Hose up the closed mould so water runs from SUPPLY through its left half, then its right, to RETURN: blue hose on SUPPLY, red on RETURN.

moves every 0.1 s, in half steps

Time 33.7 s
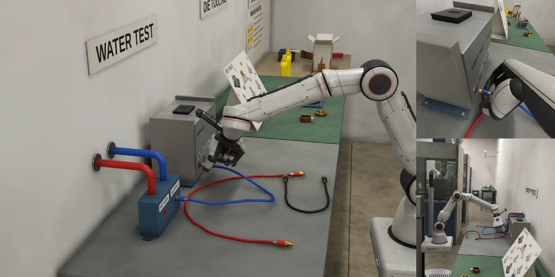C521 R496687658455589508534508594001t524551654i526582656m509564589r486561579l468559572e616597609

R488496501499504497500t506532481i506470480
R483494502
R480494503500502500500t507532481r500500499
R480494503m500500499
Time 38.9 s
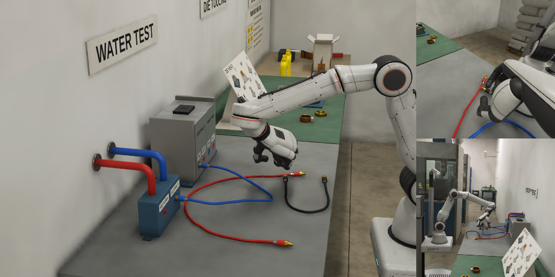C521 R552679652491587549599502514015t524541655i525592657m508561606r486557594l470555585e624594606

R548536496502532496500
R539548498499526497500
R528548499499520497500
R519538499499514497500
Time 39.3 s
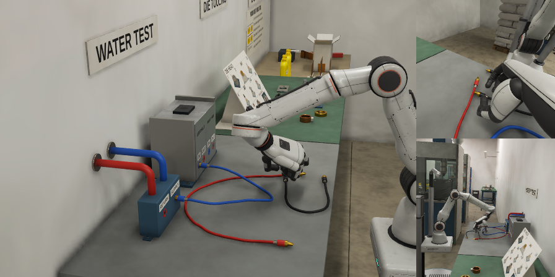C521 R561687651502586551600501495015t524541655i525592657m508561606r486557594l470555585e621595607

R513524498498508499500
R507508499
R504502500
R502500501500502500500
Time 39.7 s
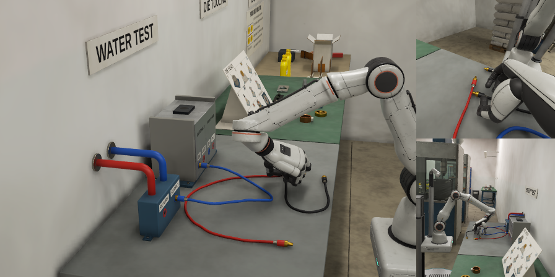C521 R562691651504586550600500491015t524541655i525592657m508561606r486557594l470555585e620595608

hold
R502498501500500500500
hold
hold
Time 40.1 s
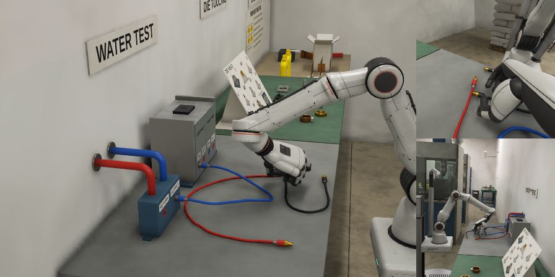C521 R562691651505586550600500491015t524541655i525592657m508561606r486557594l470555585e620595608

hold
hold
R501500498
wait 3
R502502505t500503500i500499500
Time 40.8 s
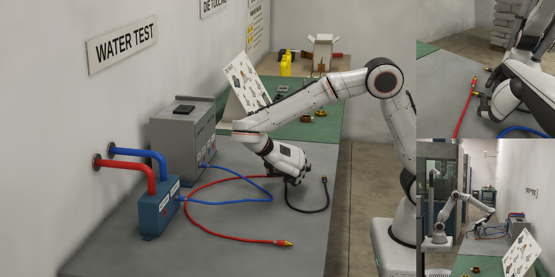C521 R562691651505586550600500491015t524541655i525592657m508561606r486557594l470555585e620596608

R504508509t500507498i500495498m500500498r500500498l500500498
R503516511t500503500i500498500m500501500r499500500l500500499
R503522511t500503499i500497499m500500499r500501500
R502524508t501507498i501492497m500500497r500501497l500501498
